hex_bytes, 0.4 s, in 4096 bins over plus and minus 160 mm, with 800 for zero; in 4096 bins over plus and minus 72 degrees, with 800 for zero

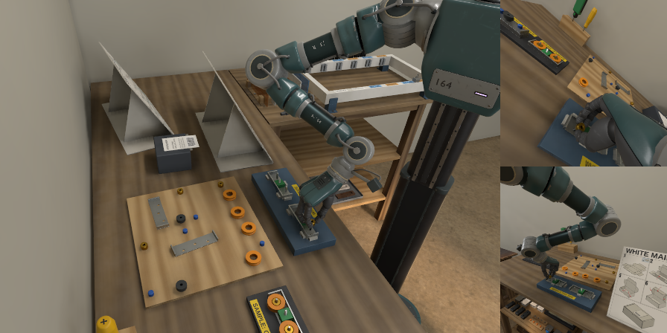R 196 688 681, 0 100 0, -94 1 -35, 10, tips 16 34 124, 24 59 125, 6 60 125, -10 42 56, -22 42 51. Base. Camera 754, 3 60 80, 100 -4 0

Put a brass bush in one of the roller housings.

80080087F800800800FFF800800800800800800800800800800800800800800800800800800
